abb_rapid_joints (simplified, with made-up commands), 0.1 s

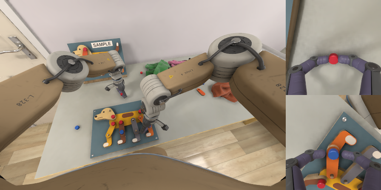R joints 95 -8 -111 104 -68 -2 63, 273 -34 29, 0 0 -100, -74 67 0, 31, tips 0 -24 130, 0 24 131. L joints 88 -8 -133 35 -59 30 4, 506 151 -2, 0 0 -100, 76 65 0, 15, tips 0 16 129, 0 -15 130. Torso joints 472. Base. Head 0 53. Camera 98 1 553, 59 0 -80, 0 -100 0
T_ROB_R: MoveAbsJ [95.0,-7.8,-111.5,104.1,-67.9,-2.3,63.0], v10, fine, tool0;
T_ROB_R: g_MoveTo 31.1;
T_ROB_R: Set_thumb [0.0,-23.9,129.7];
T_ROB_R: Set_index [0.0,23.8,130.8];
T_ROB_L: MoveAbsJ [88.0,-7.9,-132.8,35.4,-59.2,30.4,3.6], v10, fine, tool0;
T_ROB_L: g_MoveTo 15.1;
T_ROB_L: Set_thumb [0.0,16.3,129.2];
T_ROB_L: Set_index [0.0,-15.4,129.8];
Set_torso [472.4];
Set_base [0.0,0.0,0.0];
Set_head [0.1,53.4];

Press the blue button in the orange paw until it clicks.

T_ROB_R: MoveAbsJ [95.3,-7.8,-111.3,104.2,-68.1,-2.1,63.1], v20, fine, tool0;
T_ROB_R: g_MoveTo 30.2;
T_ROB_R: Set_thumb [0.0,-24.7,129.9];
T_ROB_R: Set_index [0.0,23.6,130.8];
T_ROB_L: MoveAbsJ [88.0,-7.9,-132.9,35.3,-59.1,30.4,3.6], v10, fine, tool0;
T_ROB_L: g_MoveTo 0.2;
T_ROB_L: Set_thumb [0.0,3.8,122.6];
T_ROB_L: Set_index [0.0,4.6,117.9];
Set_base [0.0,0.2,0.0];
Set_head [0.2,53.3];
